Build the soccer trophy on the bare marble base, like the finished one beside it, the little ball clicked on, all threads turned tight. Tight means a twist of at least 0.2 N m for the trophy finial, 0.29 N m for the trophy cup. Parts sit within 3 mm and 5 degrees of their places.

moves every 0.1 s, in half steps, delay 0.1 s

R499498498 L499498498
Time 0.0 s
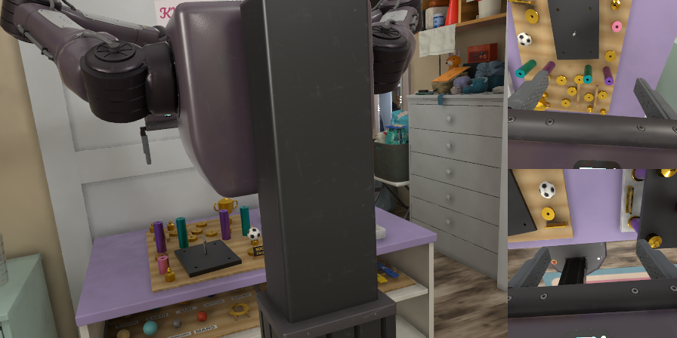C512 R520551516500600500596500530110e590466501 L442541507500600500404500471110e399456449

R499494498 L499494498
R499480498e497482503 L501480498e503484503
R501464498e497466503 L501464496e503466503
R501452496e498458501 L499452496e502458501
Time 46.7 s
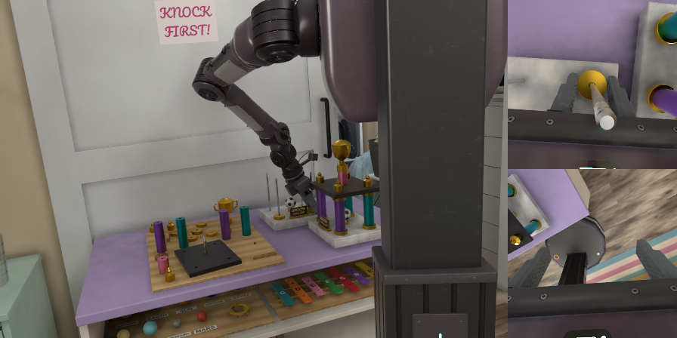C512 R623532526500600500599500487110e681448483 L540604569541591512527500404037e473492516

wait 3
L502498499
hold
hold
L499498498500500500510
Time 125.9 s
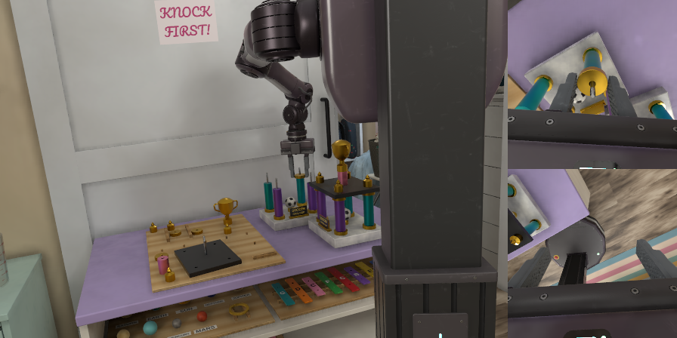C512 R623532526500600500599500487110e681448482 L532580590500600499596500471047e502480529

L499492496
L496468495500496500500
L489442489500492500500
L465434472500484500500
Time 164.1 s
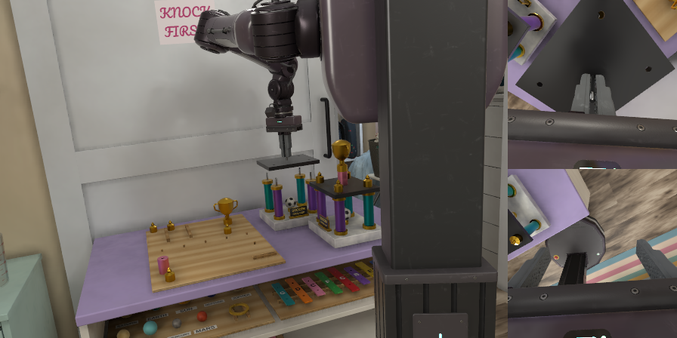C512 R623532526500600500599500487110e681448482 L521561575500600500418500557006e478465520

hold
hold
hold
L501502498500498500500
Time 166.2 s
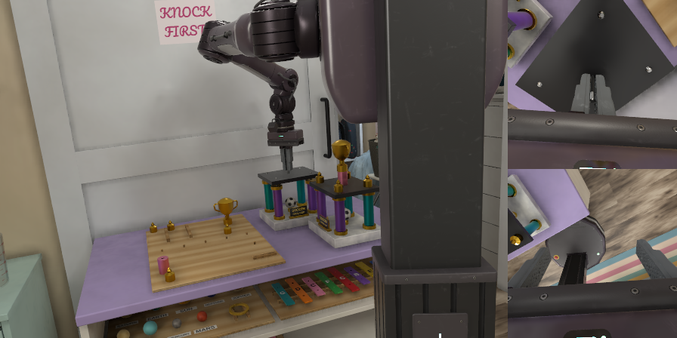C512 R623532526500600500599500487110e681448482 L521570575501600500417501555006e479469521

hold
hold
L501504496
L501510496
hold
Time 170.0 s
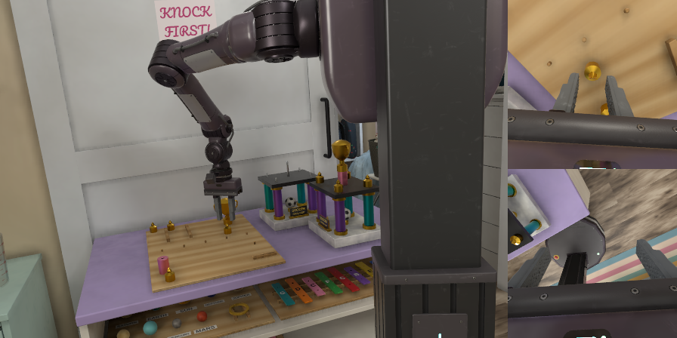C512 R623532525500600500599500487110e681448483 L468600551500600500407500536034e451481497

L502514499
L502528499502498499500
L502536499
L501536498
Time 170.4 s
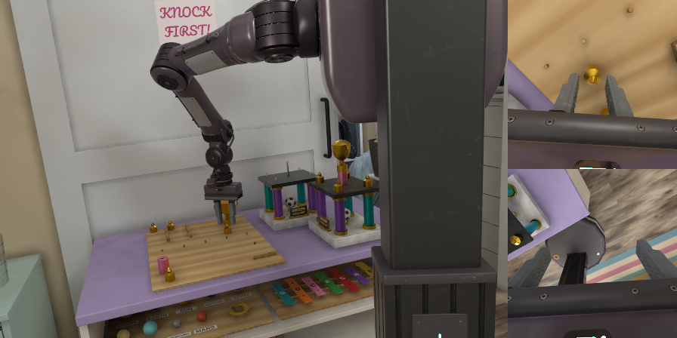C512 R623532526500600500599500487110e681448483 L468606552500600500407500536034e453484499

L501526498
L499516498
hold
L501500498
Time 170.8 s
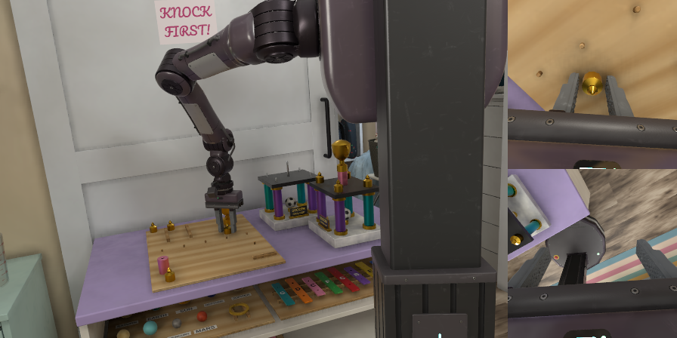C512 R623532526500600500599500487110e681448483 L468610552500600500407500536034e454487500

L502498499500500500479
hold
L501496498
hold
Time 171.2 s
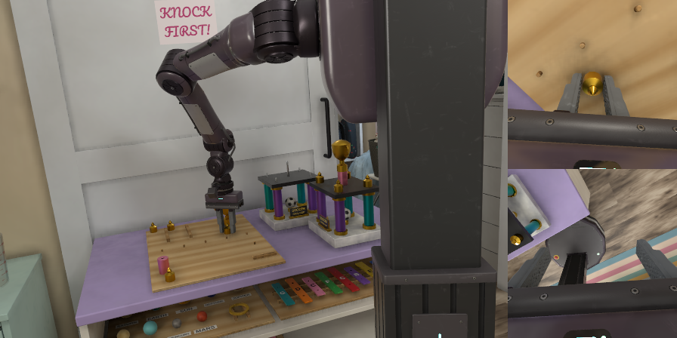C512 R623532526500600500599500487110e681448483 L468610552500600500407500536024e455487501

hold
hold
L501466498
L501432498
L501410498
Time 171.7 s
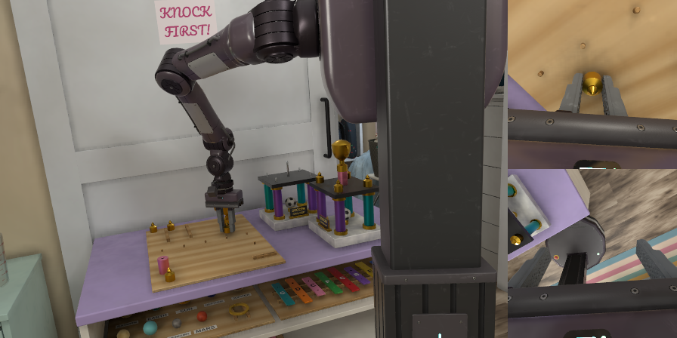C512 R623532526500600500599500487110e681448483 L468605552500600500407500536024e452483498

L506398498e479458475
L519396503500496500500e486462485
L539402506498494501500
L559416511498492501500
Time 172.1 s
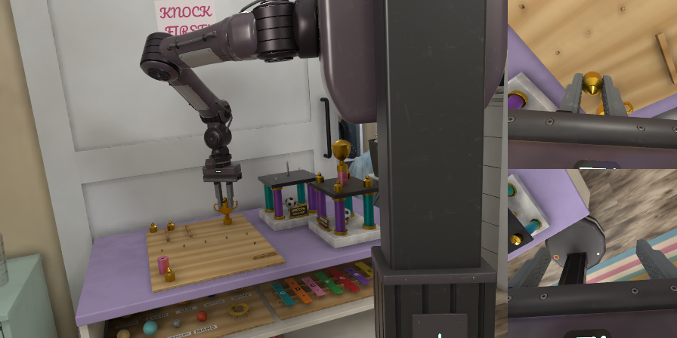C512 R622532525500600500599500487110e681448482 L471584552500600501406500534024e447475492

L577432516500492500500
L590448519500492500500
L597460521500490500500
L603470521499490498500
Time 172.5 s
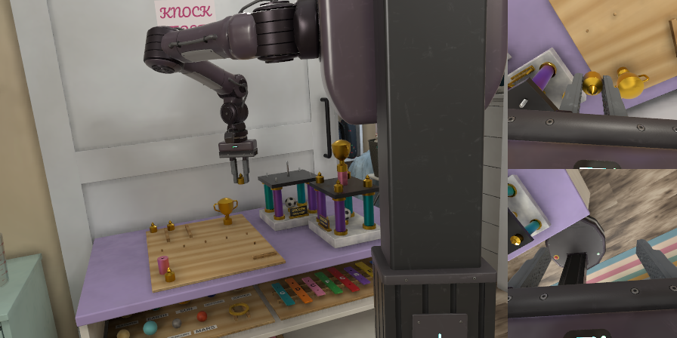C512 R623532526500600500599500487110e681448483 L488570557500600501404500528024e452473500

L603476521499490498500e557490563
L603480521500490500500e563486564
L604482523500492500500e571484563
L603484521500492500500e574484558
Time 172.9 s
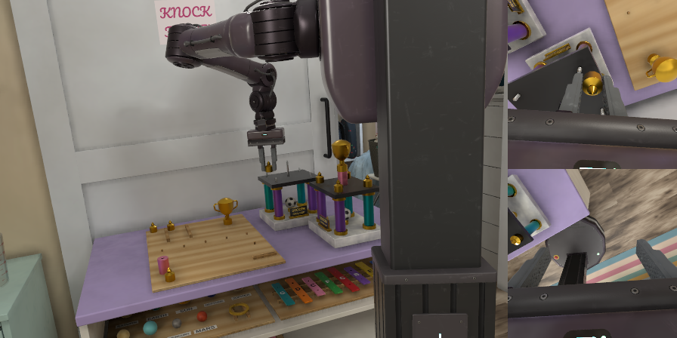C512 R623532526500600500599500487110e681448482 L511565562500600500402500520024e465470513

L601482522502492499500e576488552
L599492520500492500500e579498547
L588500519500494500500
L557520511
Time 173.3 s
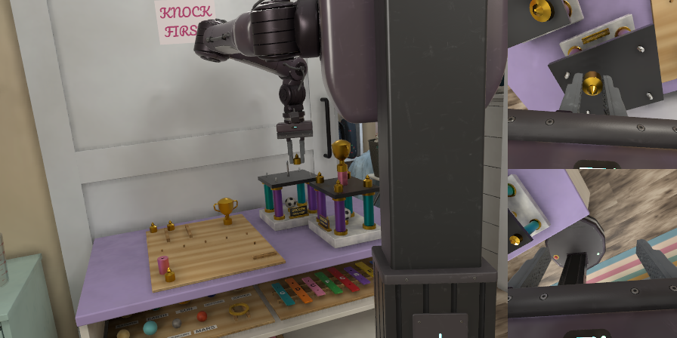C512 R623532526500600500599500487110e681448482 L534563567500600500401500514024e482469523

L521536502501498498500
L501526498
hold
hold
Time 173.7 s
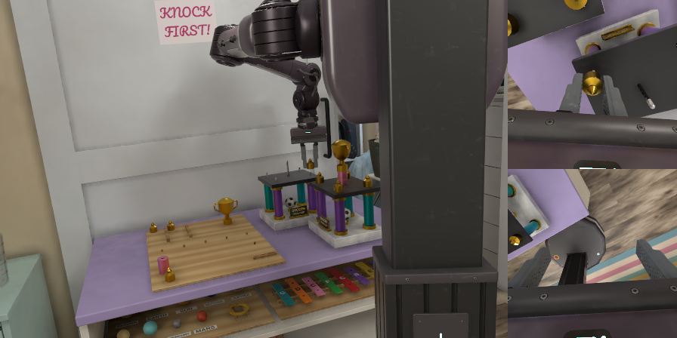C512 R623532526500600500599500487110e681448482 L539568569501600500401501513024e485472524

L499498498
L502500499
L499506498499500502500
L498512499497502503500
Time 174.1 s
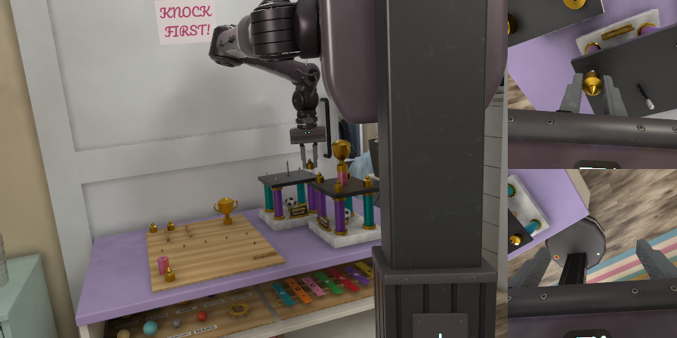C512 R623532526500600500599500487110e681448482 L539568569501600500401501513024e486472525

L499512498
L499510498
L499512496
L499514496
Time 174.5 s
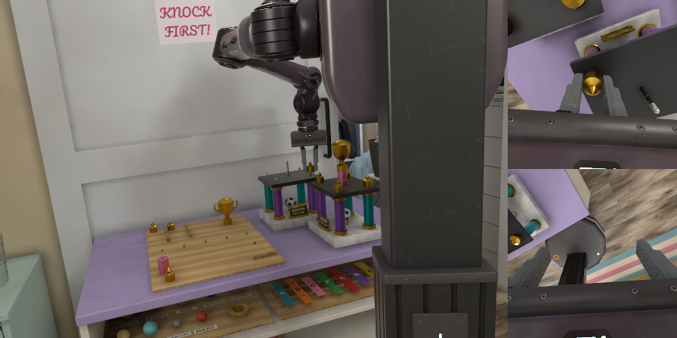C512 R623532526500600500599500487110e681448482 L539571569499600499401500514024e487474525

L499512498
L499506498
L499502498
hold
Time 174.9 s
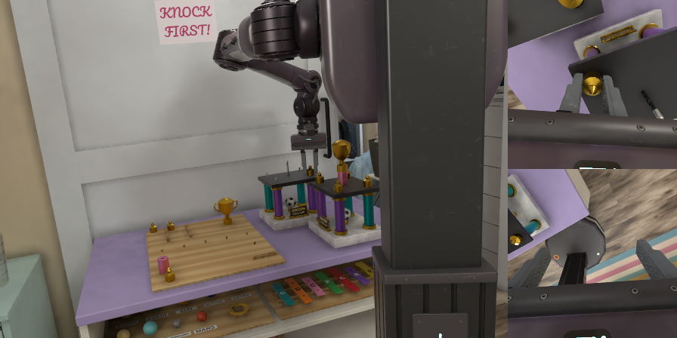C512 R623532525500600500599500487110e681448482 L539574569499600499401500514024e487474525

hold
hold
hold
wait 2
L499502498500544500500
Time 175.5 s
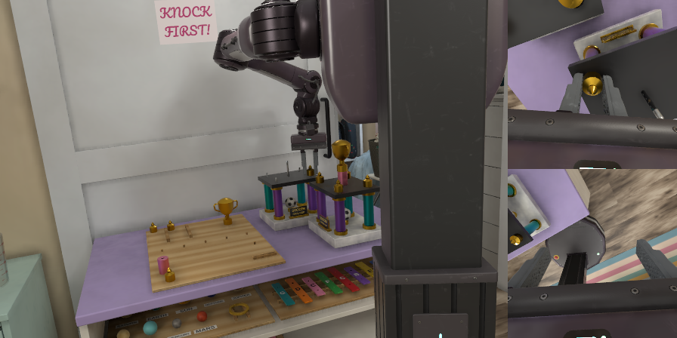C512 R623532525500600500599500487110e681448482 L539574569499600499401500514024e487474525

L499502498500588500500e514482505
L499502498500602500500
L499502498500604500500e520478505
L499502498500604500500
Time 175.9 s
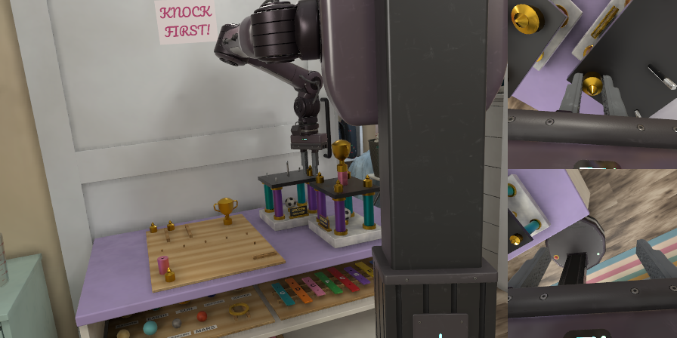C512 R623532525500600500599500487110e681448482 L539574569499600500435500576024e489470526

L499502498500604500500
L499502498500604500500
L499502498500604500500
L499502498500604500500e507500502
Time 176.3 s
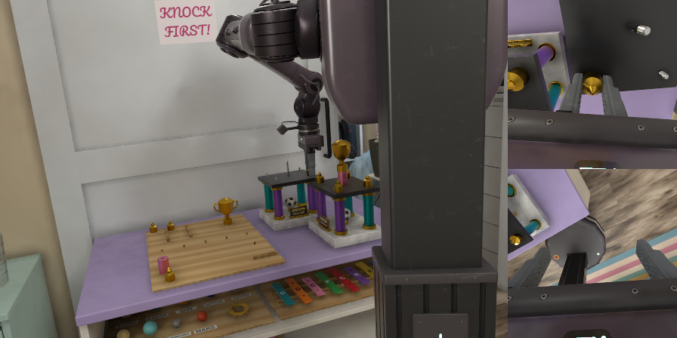C512 R623532525500600500599500487110e681448482 L539574569499600500508500600024e491465526

L500500500500604500500e505508503
L500500500500604500500e505510503
L500500500500604500500
L500500500501604502500e507502502
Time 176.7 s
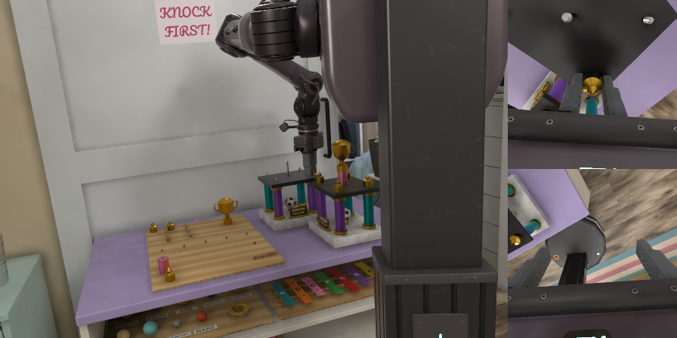C512 R623532525500600500599500487110e681448483 L539574569500600501577500564024e491465526

L500500500501604502500e502506501
L500500500500604500500
L500500500500604500500e507502502
L500500500500604500500e502506501
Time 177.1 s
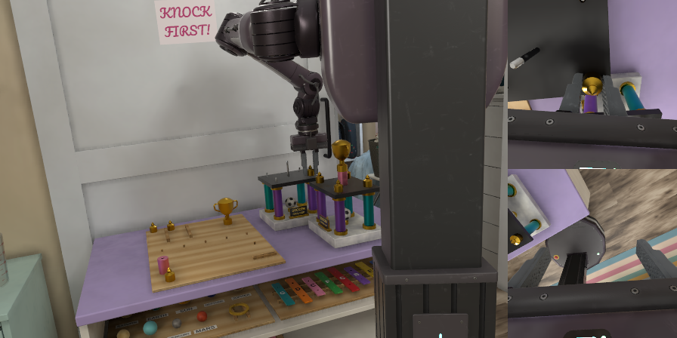C512 R623532525500600500599500487110e681448483 L539574569500600501600500490024e490465526

L502500499500604500500e502506501
L502500499500604500500e502506501
L502500499500604500510
L502500499500604500500e507502502
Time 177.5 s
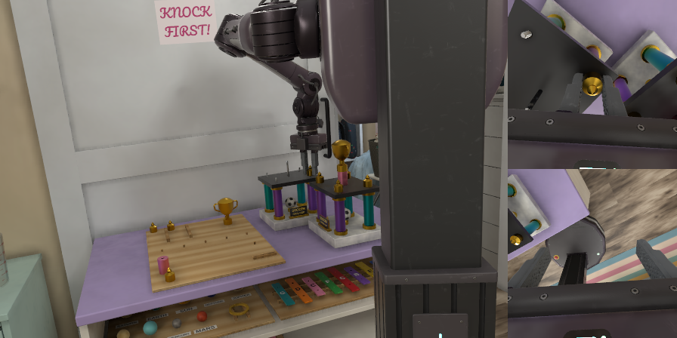C512 R623532526500600500599500487110e681448482 L539574569501600501563500423024e490465526

L501500498500598500500
L501500498500560500500
L499500498500514500500
L499498498500460500500
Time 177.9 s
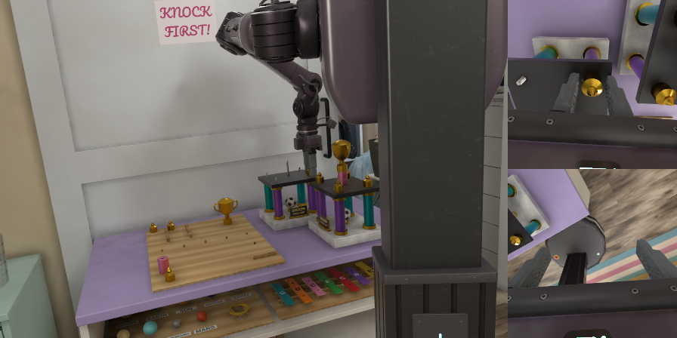C512 R623532526500600500599500487110e681448482 L539574569501600500523500403034e491464526

L499498498500416500500
L498498499500400500500
L497498497500398500500
L499498498500398500500
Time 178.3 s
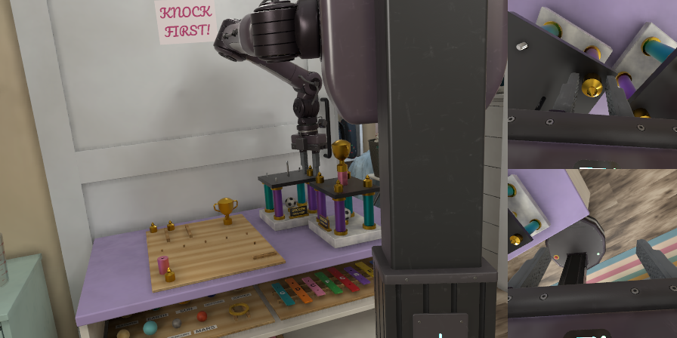C512 R623532526500600500599500487110e681448482 L539574569500600500581500441034e488470525

L499498498500398500500e499516502
L499498498500398500500
L499500498501400502500
L499500496500400500500
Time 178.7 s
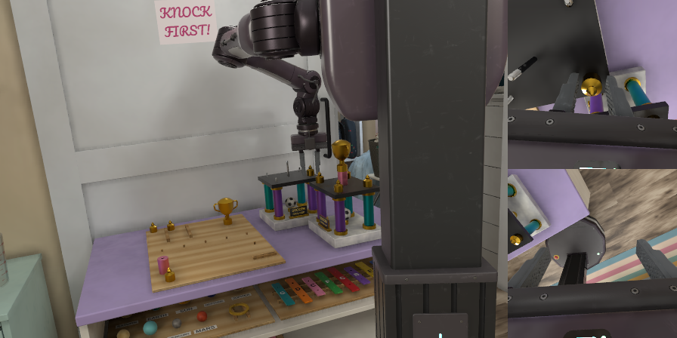C512 R623532525500600500599500487110e681447483 L539574569499600500599501515034e487474525

L499498498502398499500
L498498499500398500500e505518503
L499498498500398500500e507508502
L501498498500398500500e509498504
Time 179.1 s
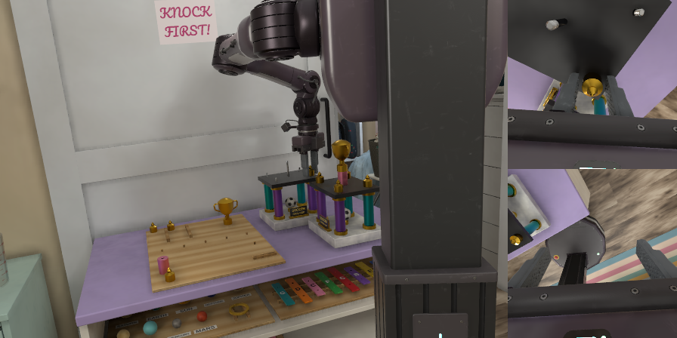C512 R623532526500600500599500487110e681448482 L539574569499600500559500581034e486478525

L499498496500398500500
L499498498500398500500e507502502
L499500496500398500500e507500502
L499496498502398499500e507494504
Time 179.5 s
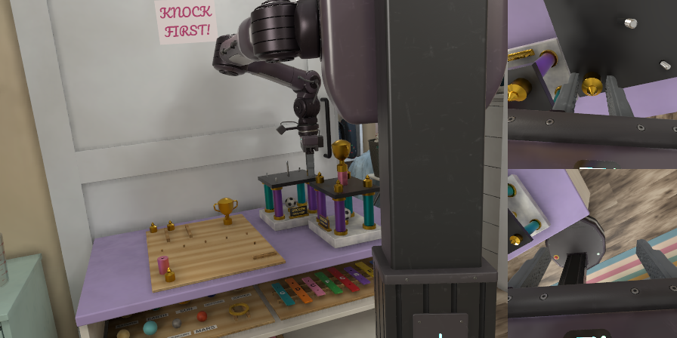C512 R623532526500600500599500487110e681448482 L539574569499600500485500599034e486477525

L499498498500398500500
L499498498500398500500e507506502
L499500496500398500479e504502501
L499498498502400499500e505500503
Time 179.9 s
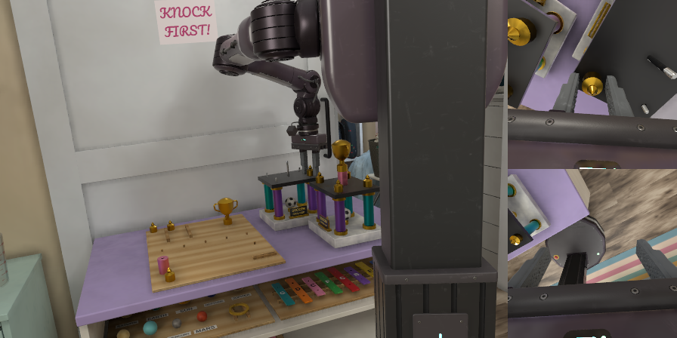C512 R623532526500600500599500487110e681448482 L539574569499600500419500559034e486477525

L499498496502406499500e505496503
L499498496500442500500
L499498496500480500500
hold
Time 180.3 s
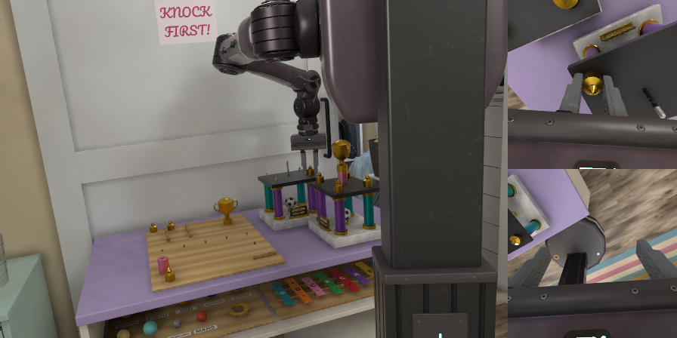C512 R623532526500600500599500487110e681448482 L539574569499600500401499517024e486477525

hold
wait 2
L499498496500544500500
L499498496500588500500e510482508
L499498496500600500500
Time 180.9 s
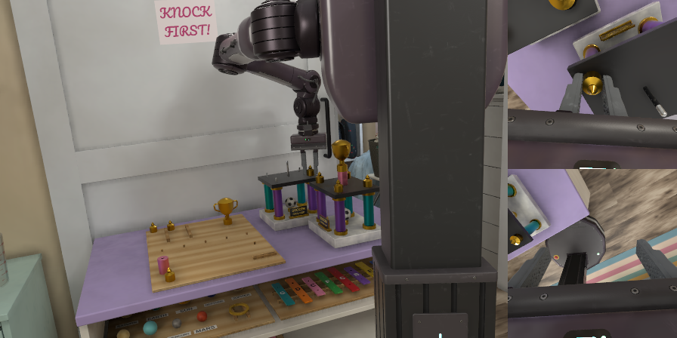C512 R623532526500600500599500487110e681448482 L539574569499600500408499539024e486475525

L499498496500602500500
L499498496498602501500e516478506
L499498498498602501500
L498498499500602500500
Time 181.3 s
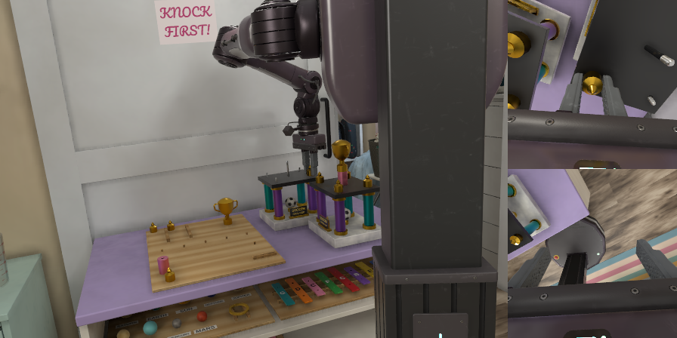C512 R623532526500600500599500487110e681448482 L539574569500600500462500593024e488470526

L498498499500602500500e518474503
L498498499500602500500
L498498499500602500500e513488503
L498498499500602500500e507500502
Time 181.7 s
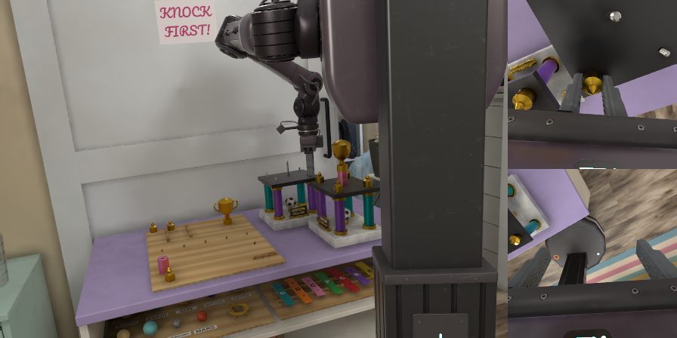C512 R623532525500600500599500487110e681448482 L539574569500600500539500592024e490465526

L498498499500602500500e507502502
L498498501500602500500e505506503
L498498501500602500500
L498498501501602502500e507502502
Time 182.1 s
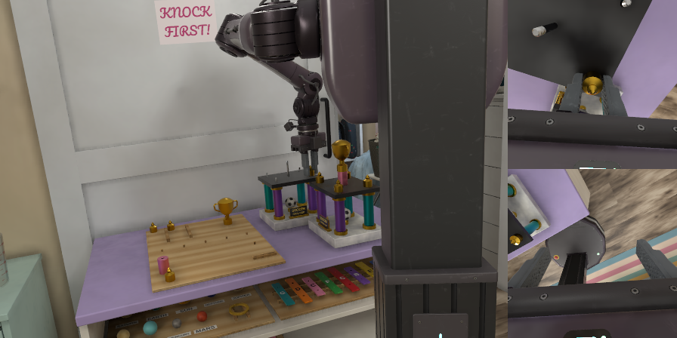C512 R623532525500600500599500487110e681447483 L539574568500600500593500537024e491465526

L498498501501602502500
L500498500500602500500e507502502
L500498500500602500500e505508503
L500498500500602500500e507502502
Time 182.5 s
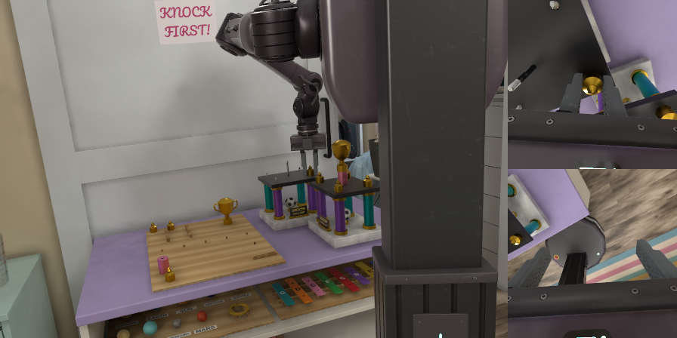C512 R623532526500600500599500487110e681448483 L539574568500600500592500461024e490465526

L500498500500602500510e507502502
L500498500500602500500e502504501
L500498500500594500500e505506503
L502498499500558500500
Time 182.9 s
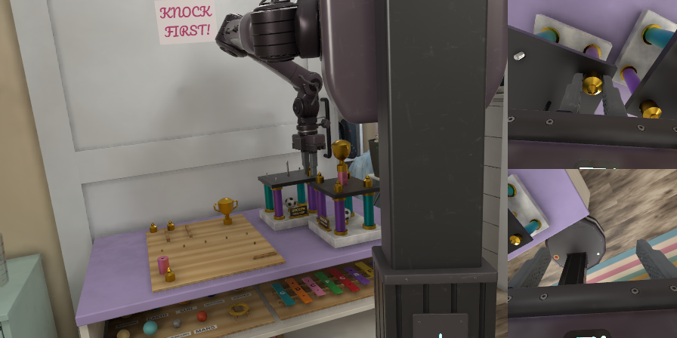C512 R623532526500600500599500487110e681448483 L538574569500600500538500407025e490466526

L501498498500512500500
L499498496500460500500
L499498496500418500500
L498498499500400500500
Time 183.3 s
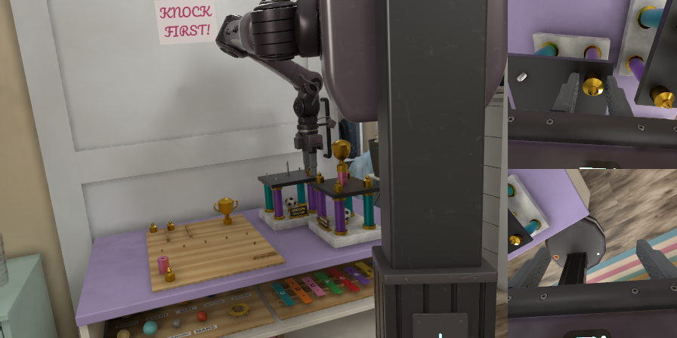C512 R623532526500600500599500487110e681447483 L539574569500600500543500410034e489468526

L498500499500398500500
L499500496500398500500e496518501
L499498496501398502500
L501498498502398501500
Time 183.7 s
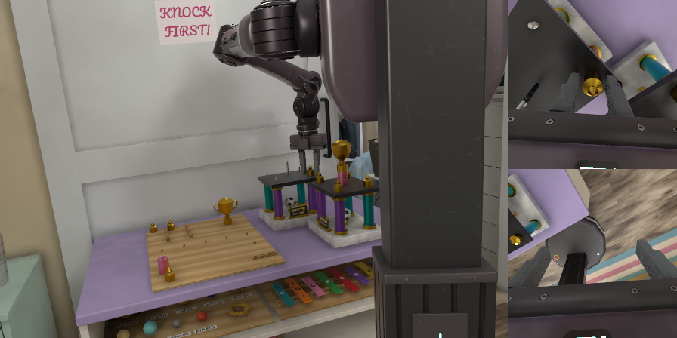C512 R623532526500600500599500487110e681447483 L539574569500600499594500467034e488472525

L499500498502398499500
L499498498500398500500
L498498499500398500500e502516499
L499500496500400500500
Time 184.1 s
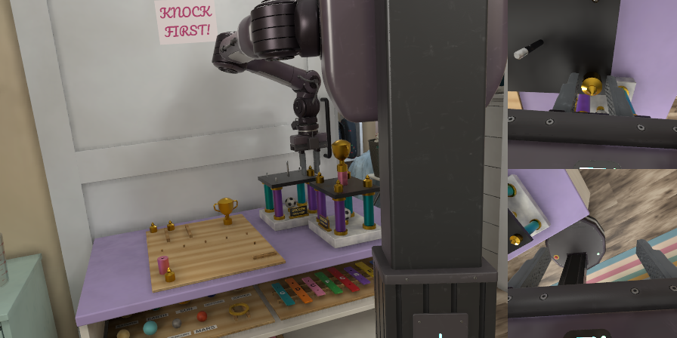C512 R623532526500600500599500487110e681447483 L539573569500600500590500544034e486477525

L501498496500400500500e507498502
L499498498500398500500
L499498498502398499500e502506501
L497500497500398500500e507498504
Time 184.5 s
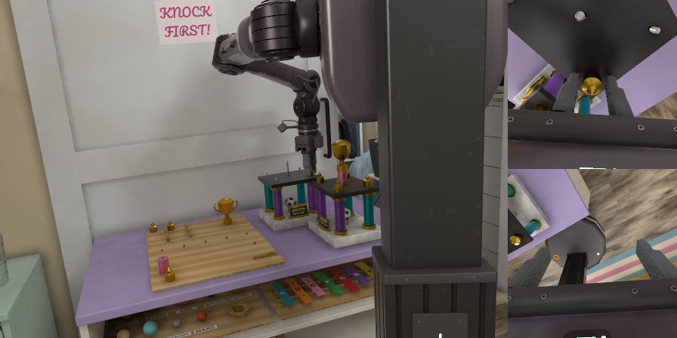C512 R623532526500600500599500487110e681448482 L539574569500600500533500594034e485478525

L499498498500398500500e509496504
L499498498500398500500e507500502
L499500498500398500500e507502502
L499498498500398500500e507498502
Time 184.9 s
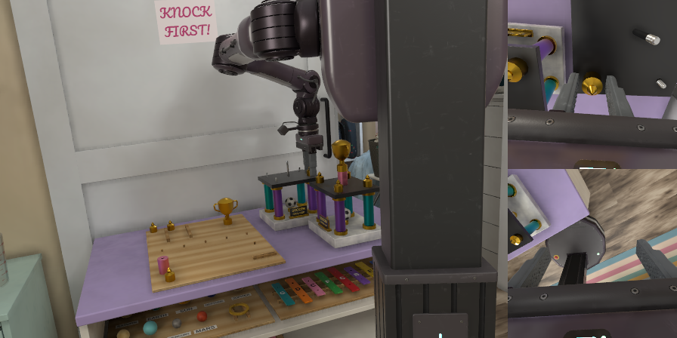C512 R623532525500600500599500487110e681448482 L539574569500600500457500590034e486477525

L501498498500398500479
L501498496500398500500e504506501
L497498497500404500500e505502503
L498498499502442499500
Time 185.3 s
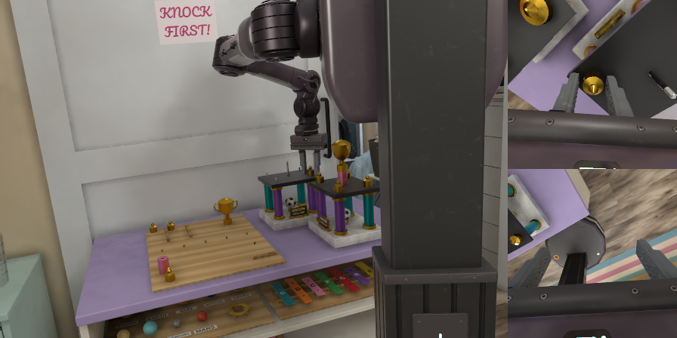C512 R623532526500600500599500487110e681448482 L539574569500600500406500533034e486478525

L499498498500480500500
hold
hold
hold
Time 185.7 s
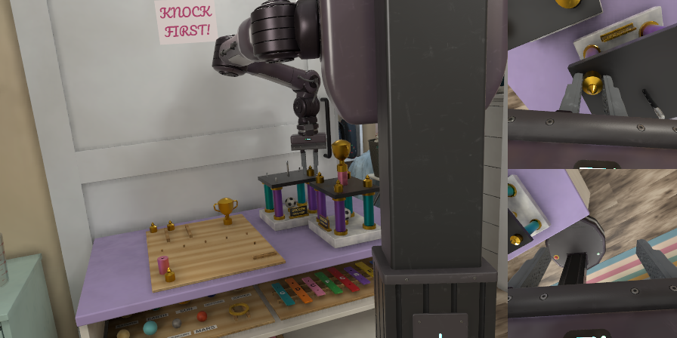C512 R623532526500600500599500487110e681448482 L539574569500600500401500517024e486478525

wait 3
L497500497
hold
hold
L497500497500544500500
L497500497500588500500e512482507
L497500497500602500500
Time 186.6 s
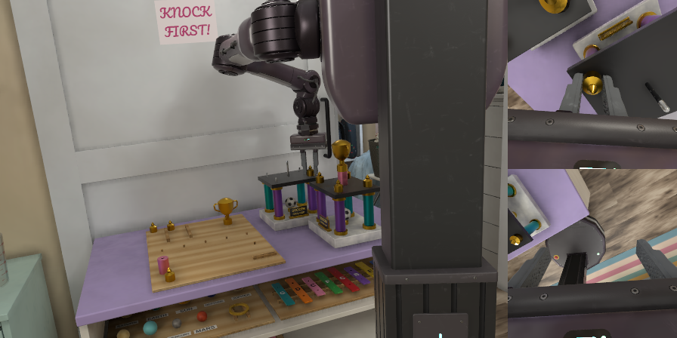C512 R623532526500600500599500487110e681448482 L539574569500600500412500548024e486476525

L497500497500602500500
L497500497500602500500e514478505
L497500497500604500500
L497500497500604500500
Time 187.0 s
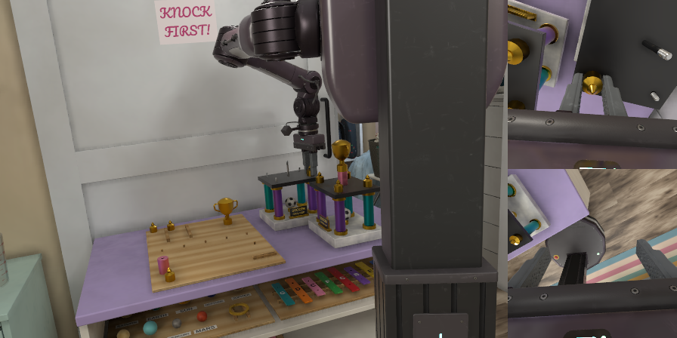C512 R623532525500600500599500487110e681448482 L539574569500600500471500596024e488471525

L498500499500604500500
L498500499500602500500e520476505
L496500499500602500500
L496500499500604500500e509492502
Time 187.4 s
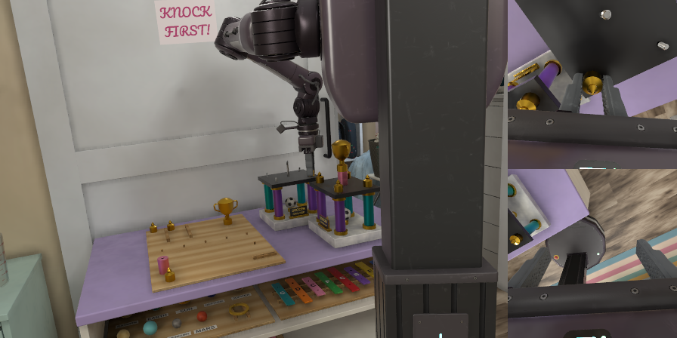C512 R623532525500600500599500487110e681447483 L539574569500600500548500588024e490466526

L496498499500602500500e507506502
L496498499500602500500
L498498499500602500500e511498503
L498498501501602502500e507502502
